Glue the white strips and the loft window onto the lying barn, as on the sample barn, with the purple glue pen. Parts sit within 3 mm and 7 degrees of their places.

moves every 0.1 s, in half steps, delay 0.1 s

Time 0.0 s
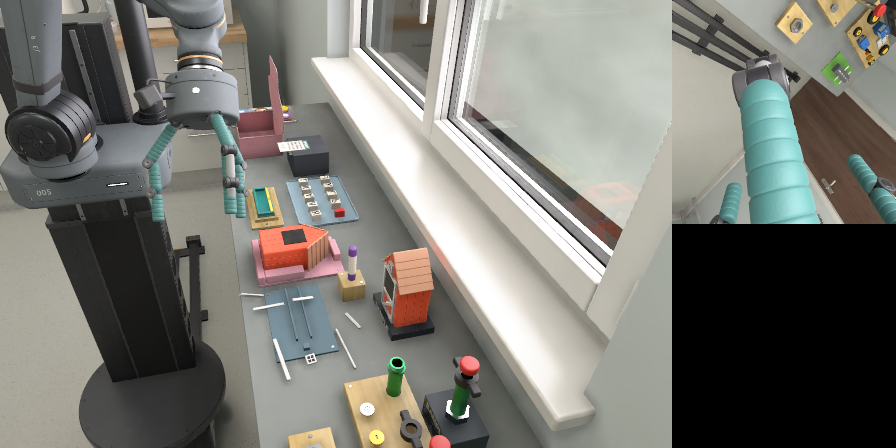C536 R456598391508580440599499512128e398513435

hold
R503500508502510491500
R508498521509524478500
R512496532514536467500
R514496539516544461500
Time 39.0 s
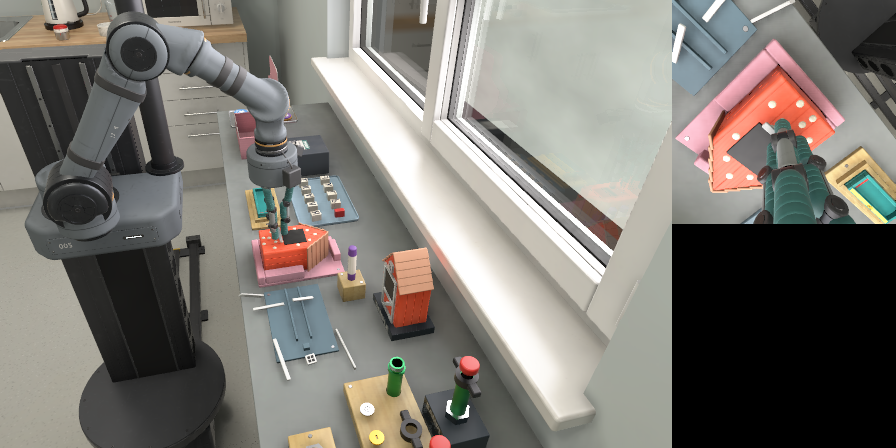C536 R469659465500600500403500476013e422555449

hold
hold
R504502501
R504506501
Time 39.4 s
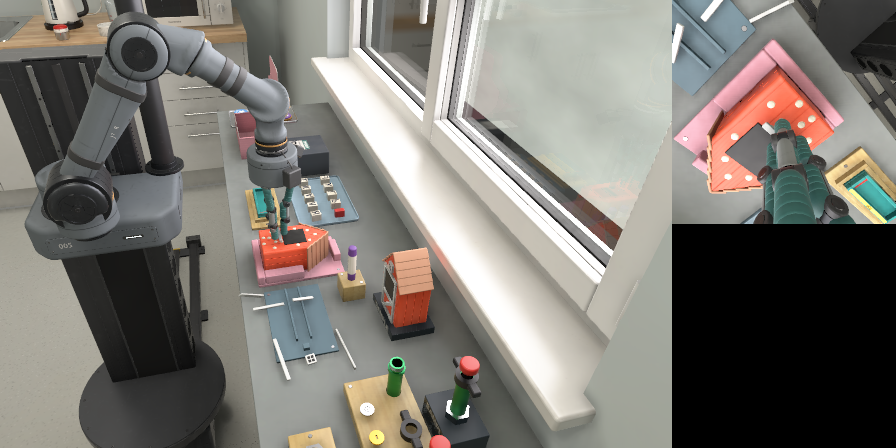C536 R469659465500600500403500476013e422555449

R503508500
R500506500
R500504500
R500504500
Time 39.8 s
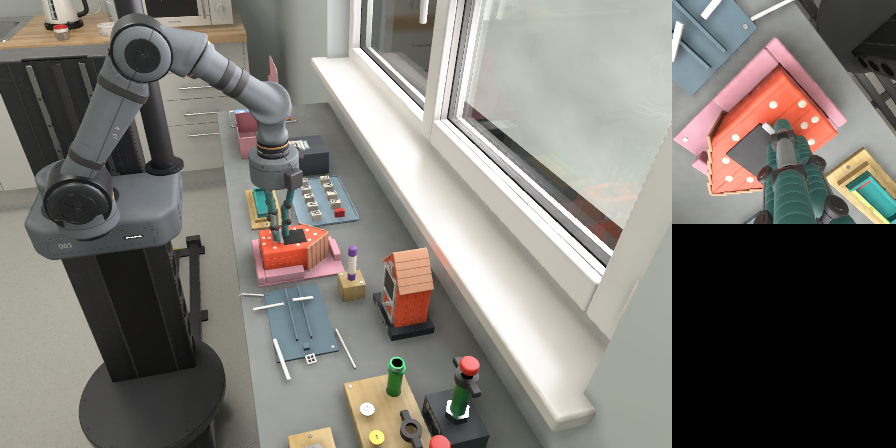C536 R470660466500600500403500476013e423556449

R500504500
R500504500
hold
R500500500
hold
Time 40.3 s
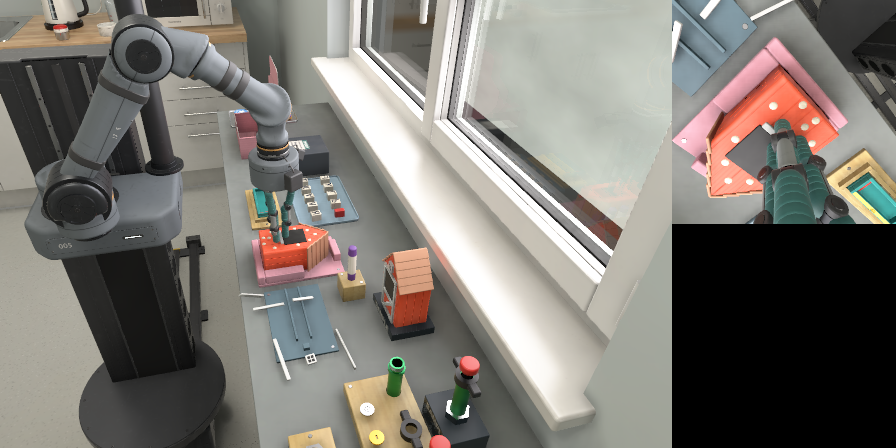C536 R470661466500600500403500476013e423556449

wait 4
R500500500500500500505
hold
hold
R500490497
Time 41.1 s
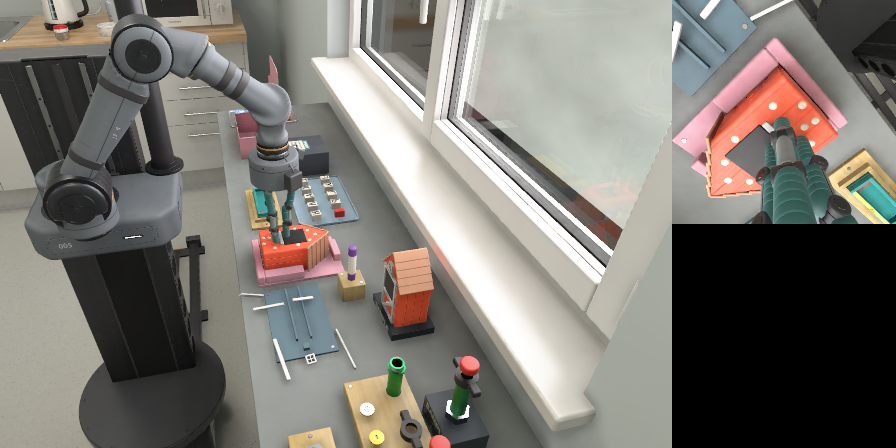C536 R470661466500600500403500476019e423556449

R501478493
R502480467500498500500
R505488435500496500500
R506496412500496500500
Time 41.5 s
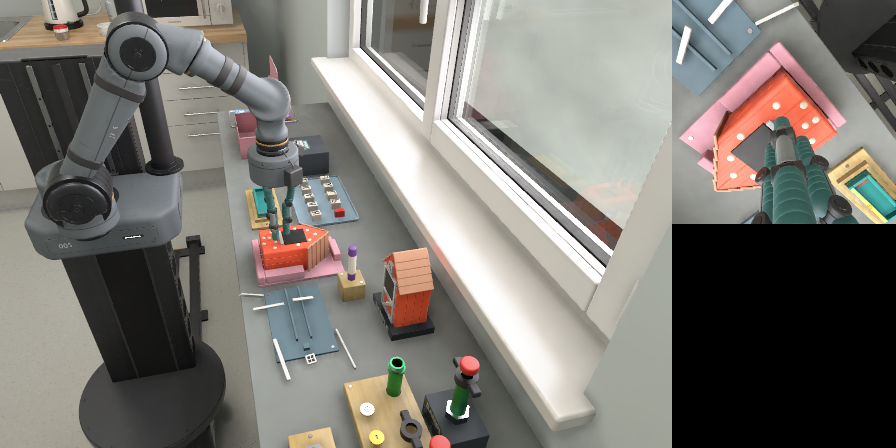C536 R470658462500600500403500475019e422555447

R510502402500496500503
R510512402500496500500
R508520403499496499500
R510524402497494500500
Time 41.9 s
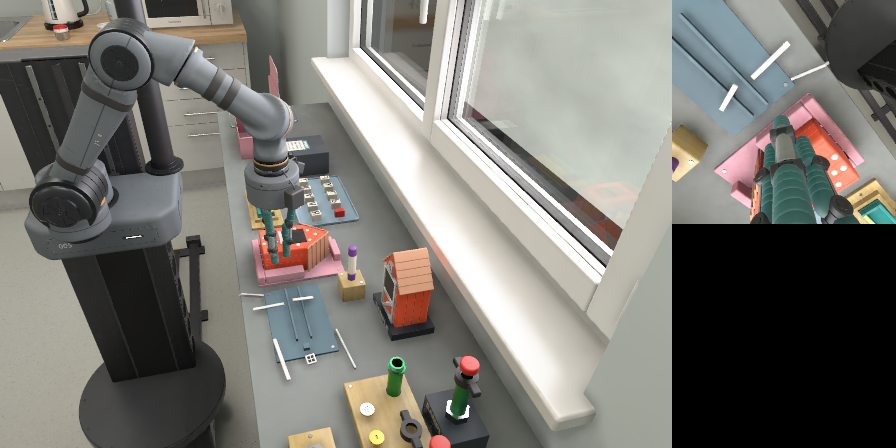C536 R472658442500600501404500472022e421556437

R508526400
R508526403499496499500
R508526403499494499500
R508524400499494499500
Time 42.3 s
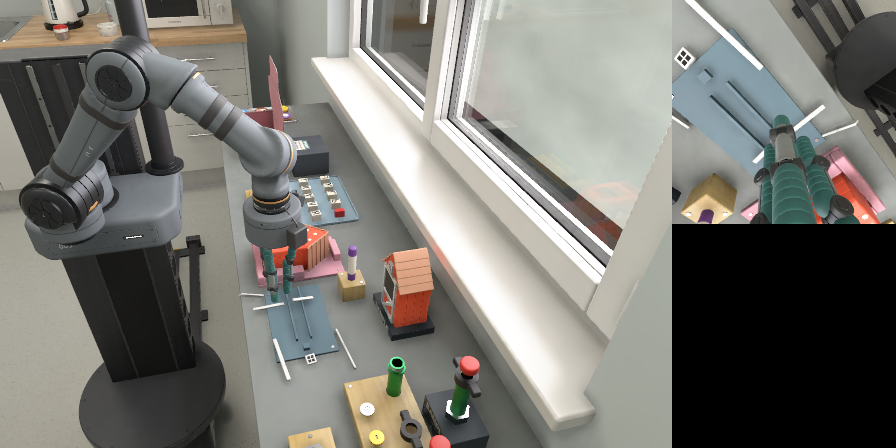C536 R473664420500600500405500469022e424560427

R508526403499496499500
R507526410499496499500
R508526422
R505526449499498499500
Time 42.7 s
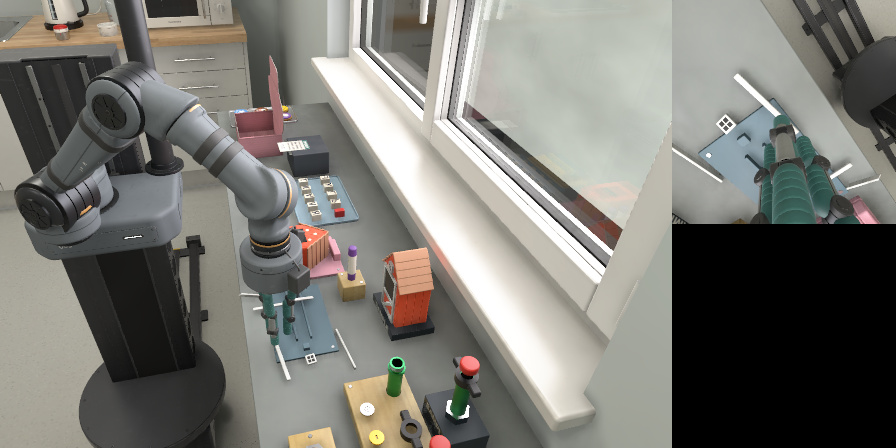C536 R475669399500600500406500465022e428566416

R501526477
R501516496
R500506500
hold
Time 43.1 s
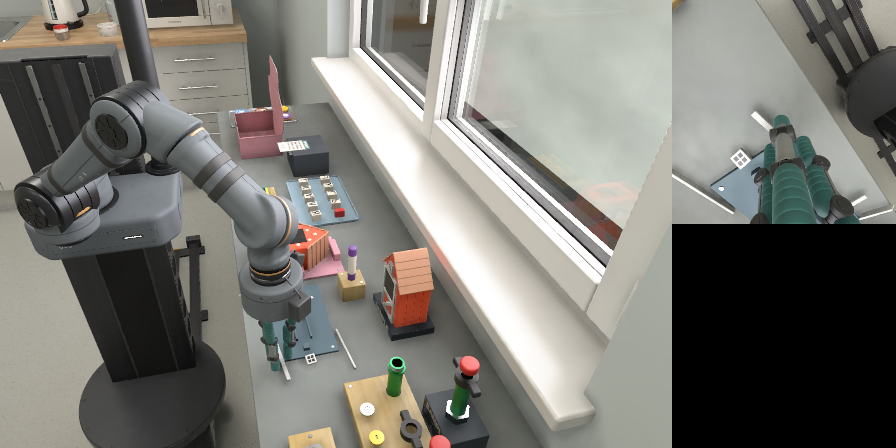C536 R475675392500600500407500464022e430570411

R500500500
R501500501
R503506503
R503512505500502500500
R503514505
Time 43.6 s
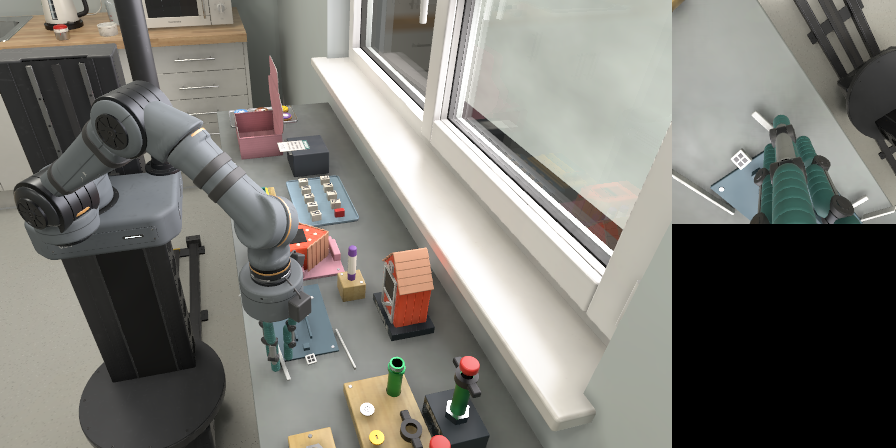C536 R476675392500600499407500464022e430570411

R501514501
R500512500
R500506500501500499490
hold
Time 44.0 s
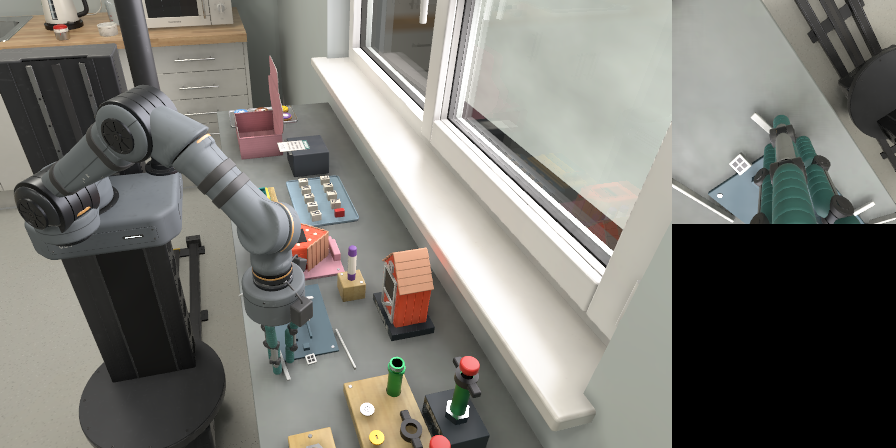C536 R476678392500600499406500465022e431572411

hold
R500500500
hold
hold
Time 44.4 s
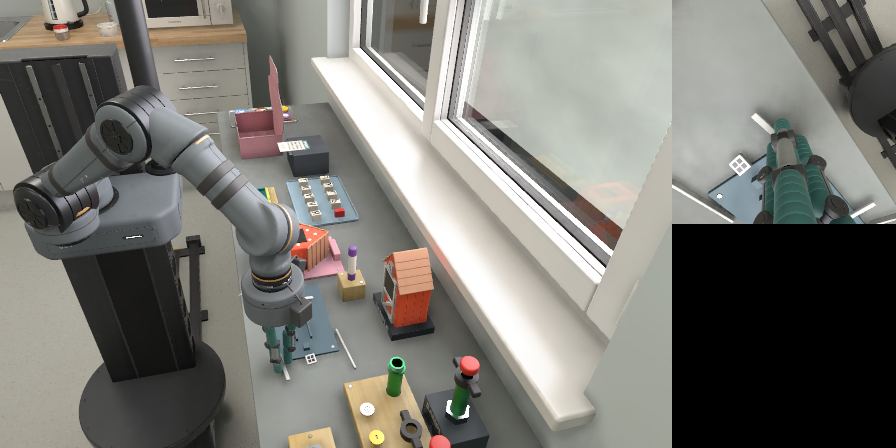C536 R476678393501600500406501465014e431572411

hold
R500488503
R501474508500496500500
R501468535493478496500
R501468565485456492500
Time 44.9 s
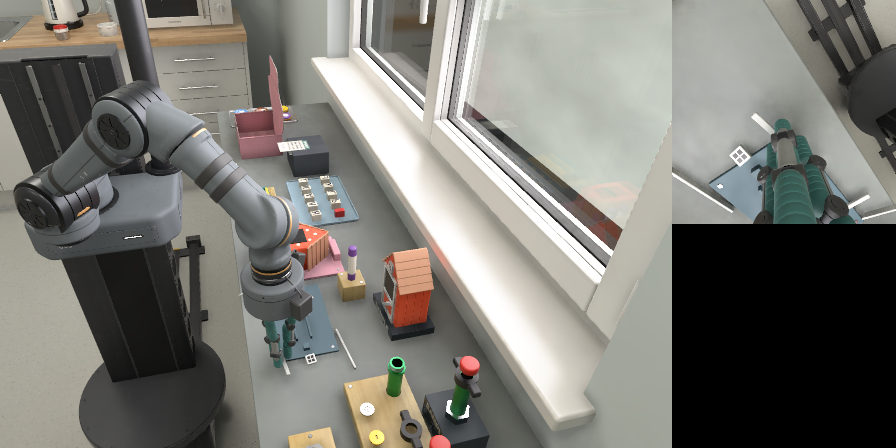C536 R476675394501600499408501462014e430570412

R502466588478442489500
R504466595474438485500
R503466596475438486500
R501466595478440491500
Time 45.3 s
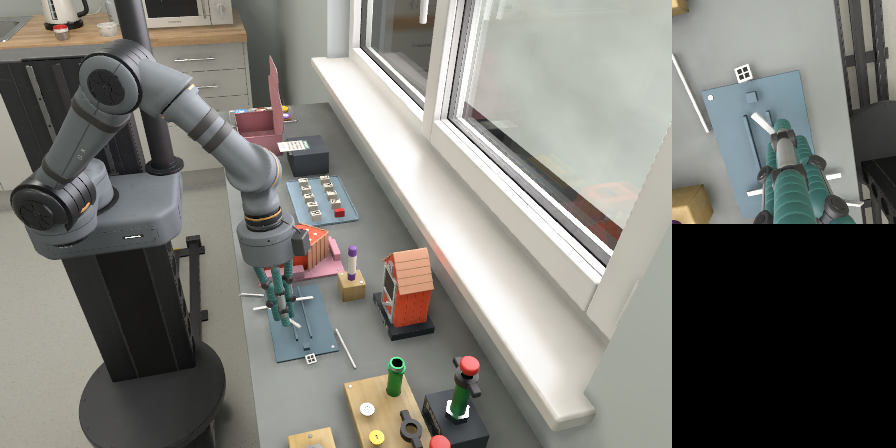C536 R477667413515598485433499426014e422560427

R502466598487438499500
R503468599493438507500
R500470599500440518500
R499472601506440527500
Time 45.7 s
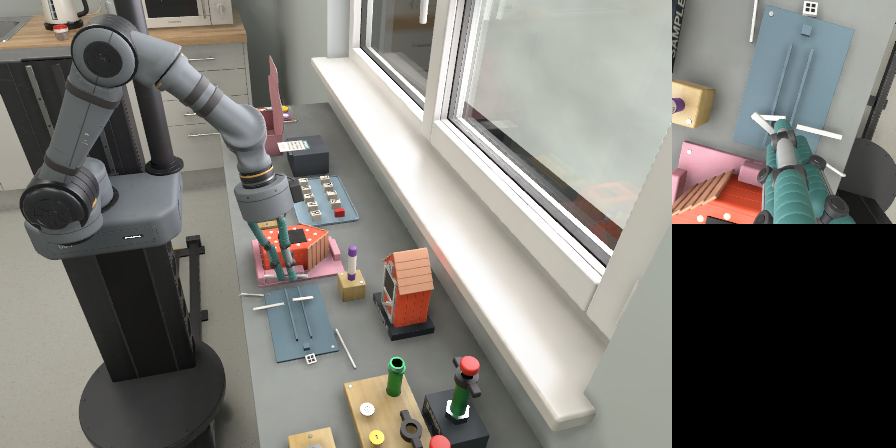C536 R477660435522596484474490404014e415554438

R499478601512440529500
R497486591513444530500
R497502564511460523500
R499518534509480516500
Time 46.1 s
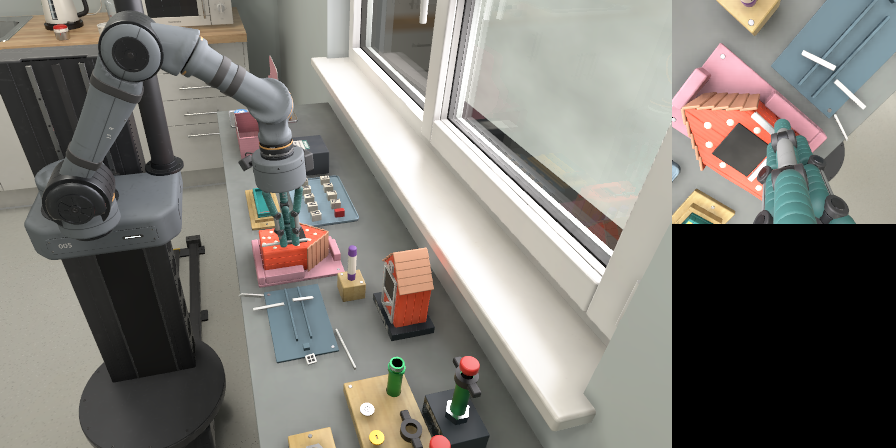C536 R477655455505600497519496402014e422554445

R499518510505494510500
hold
R500500500
hold
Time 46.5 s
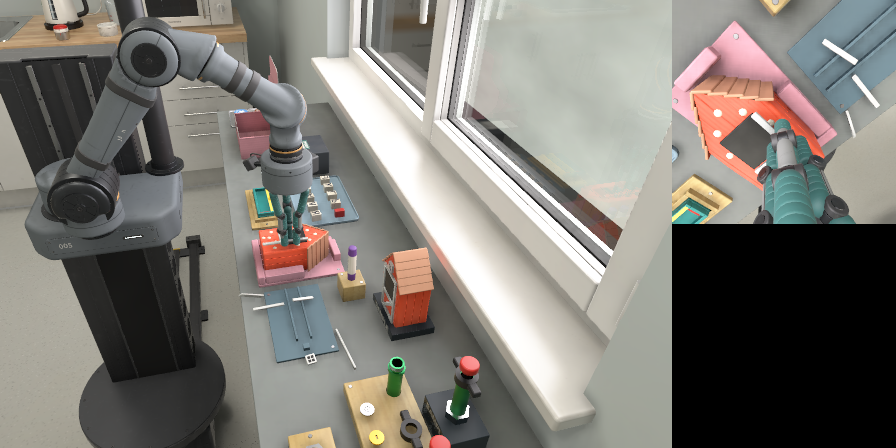C536 R477658458499600500524500403014e427557447

hold
R499504499
R497508497500500497500
R497508497
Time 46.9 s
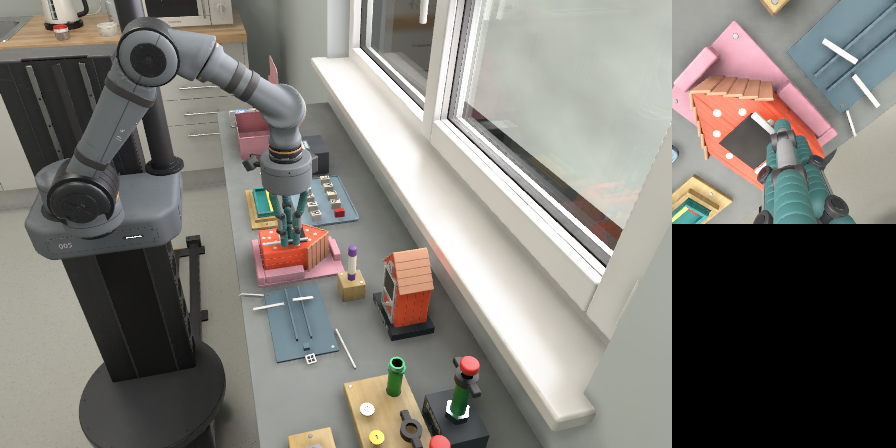C536 R477659458500600500524500403014e427557447

R499506499
R499506501
R501506501
R500504500
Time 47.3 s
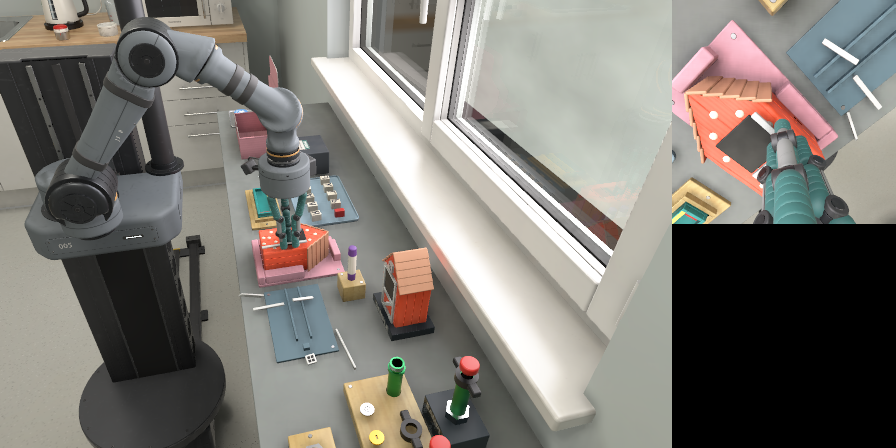C536 R476660458501600500524500403014e427557446

R500504500
hold
R500502500
R500500500
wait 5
R500500500500500500504
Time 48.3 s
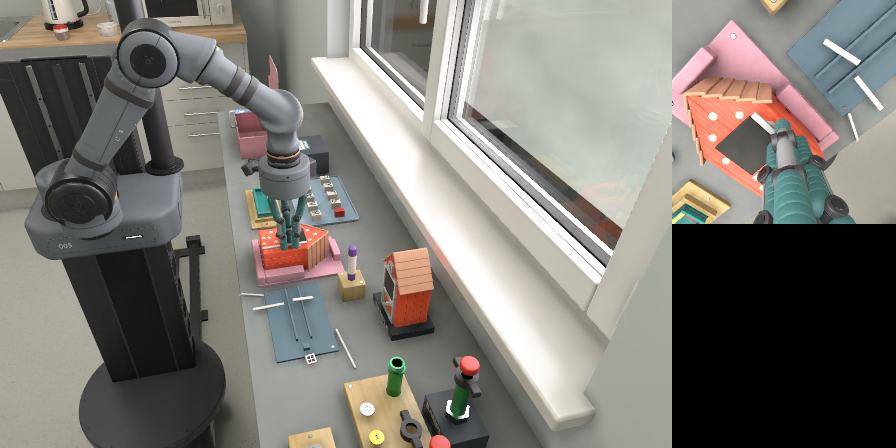C536 R476661458501600500524500403014e427557446

hold
hold
hold
R500498500
R499486499
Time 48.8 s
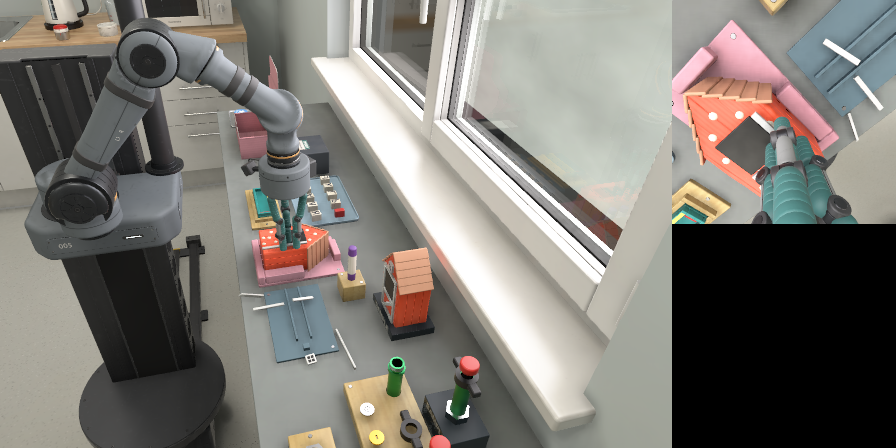C536 R476661458501600500524500403018e427557446

R496478489
R489482464500498500503
R481494437
R475512422500498503500
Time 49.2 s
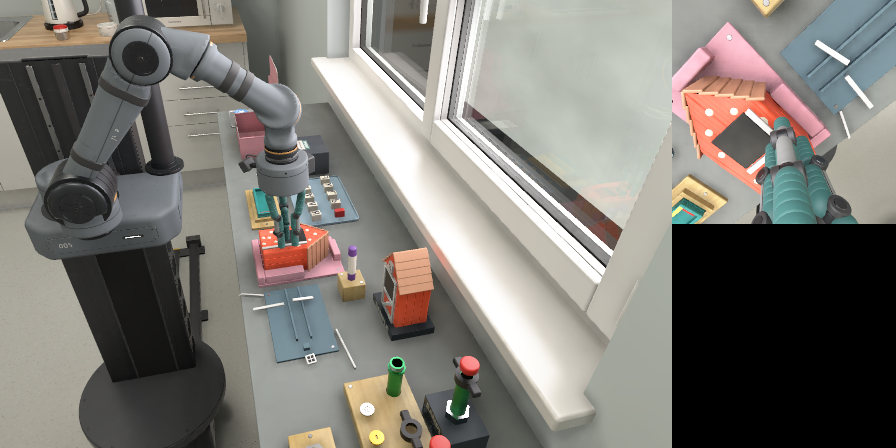C536 R475658454501600500524500403018e424555444

R474528418
R475544422499498501500
R477552432
R481550443500498500500
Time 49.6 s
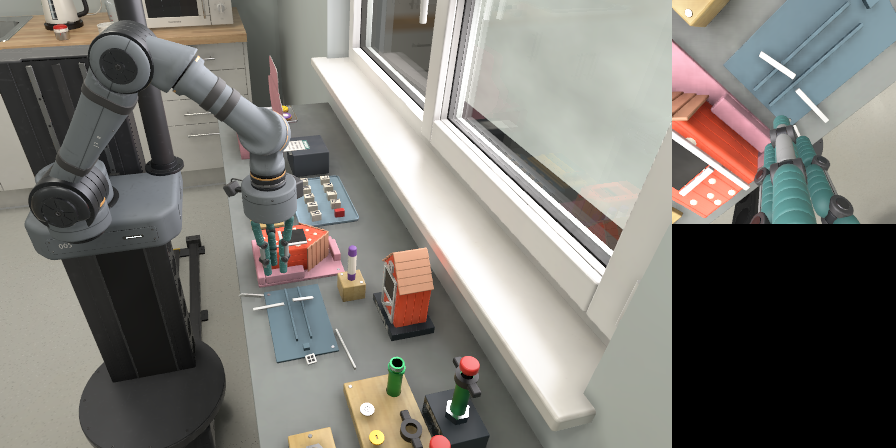C536 R470663437500600500526500403021e422556436

R486544458
R492536476
R498524493
R499512499
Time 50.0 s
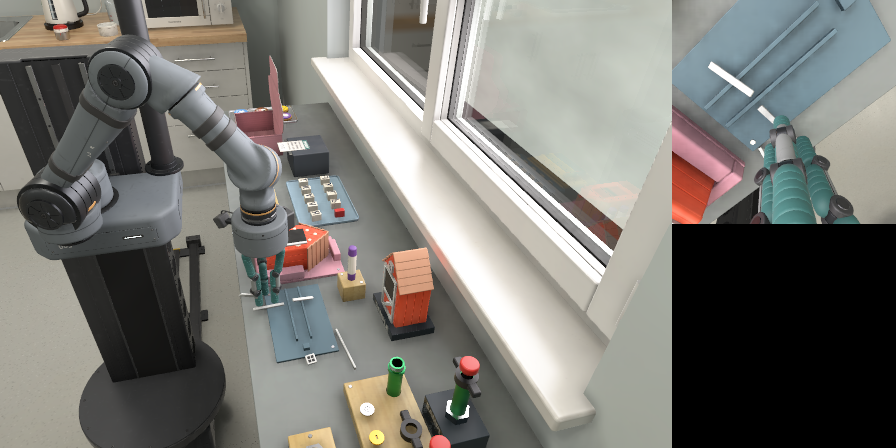C536 R466673428500600500527500404021e424560430

R500502500
hold
hold
R503508500
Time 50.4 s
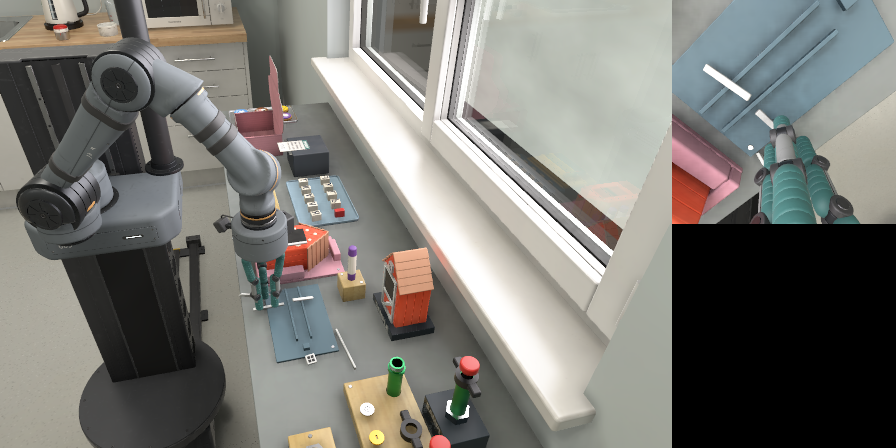C536 R466675427500600500527500404021e424560430

R507514498
R504516498499500499500
R501514499
R500510500
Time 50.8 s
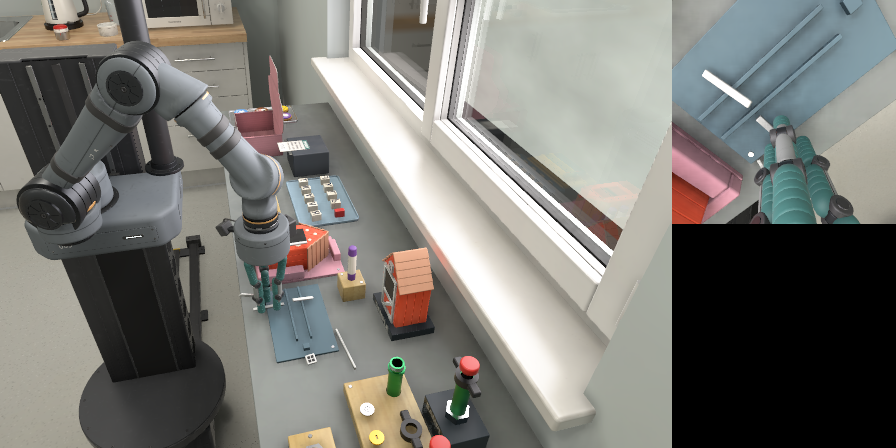C536 R467677427500600500527500404021e426562430

R500504500500500500491
R500502500
hold
hold
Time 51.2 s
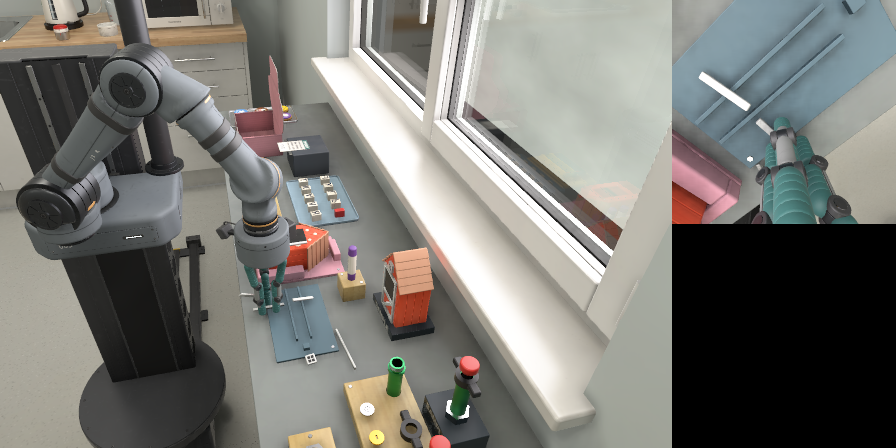C536 R467678427500600499527499404014e427562430

hold
R500500500500500500497
R500498500
R501486501
R502470504500504500500
R508456518500520500500
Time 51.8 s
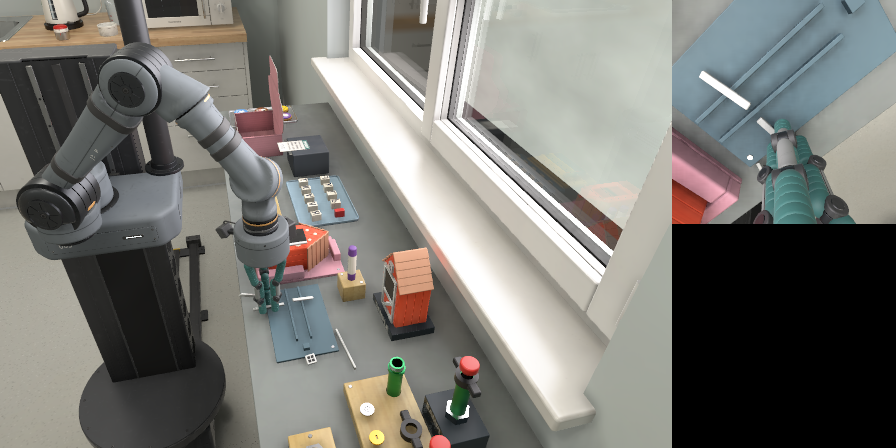C536 R467677427500600499527499404013e426562430

R515448535500538500500
R520448547500550500500
R522452554500558500500
R523458555500560500500
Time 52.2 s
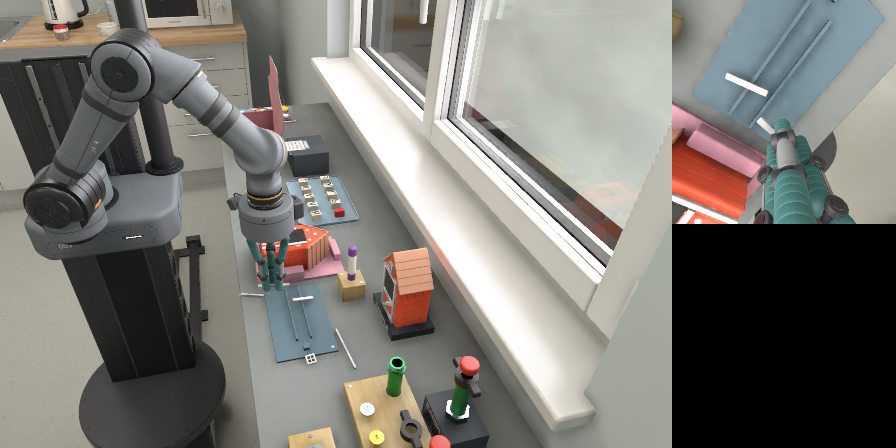C536 R470666434500600499501499400013e423557434

R523460555500560503500
R524468554501560501500
R522478554500560500500
R522486554500560500500
